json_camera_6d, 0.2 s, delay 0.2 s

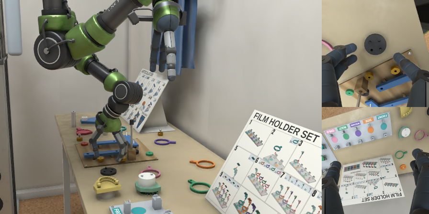R 7 -86 802, -3 97 22, -21 -22 95, 126, tips 0 -75 146, 12 74 147, -12 74 147. L -179 165 1188, -3 97 22, -96 -9 28, 67, tips 0 43 146, 12 -42 147, -12 -42 147. Base. Camera 481, 3 -98 -22
{"right": {"position": [0.007, -0.086, 0.802], "rotation": [-0.976, 0.014, -0.216, -0.213, -0.224, 0.951], "gripper": 0.126, "thumb": [0.000, -0.075, 0.146], "index": [0.012, 0.074, 0.147], "middle": [-0.012, 0.074, 0.147]}, "left": {"position": [-0.179, 0.165, 1.188], "rotation": [-0.294, 0.203, -0.934, -0.955, -0.092, 0.281], "gripper": 0.067, "thumb": [0.000, 0.043, 0.146], "index": [0.012, -0.042, 0.147], "middle": [-0.012, -0.042, 0.147]}, "base": [0.000, 0.000, 0.000]}

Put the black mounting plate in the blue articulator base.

{"right": {"position": [0.007, -0.086, 0.802], "rotation": [-0.976, 0.014, -0.216, -0.213, -0.224, 0.951], "gripper": 0.126, "thumb": [0.000, -0.075, 0.146], "index": [0.012, 0.074, 0.147], "middle": [-0.012, 0.074, 0.147]}, "left": {"position": [-0.180, 0.205, 1.197], "rotation": [-0.301, 0.194, -0.934, -0.953, -0.094, 0.288], "gripper": 0.068, "thumb": [0.000, 0.044, 0.146], "index": [0.012, -0.042, 0.147], "middle": [-0.012, -0.042, 0.147]}, "base": [0.000, 0.000, 0.000]}
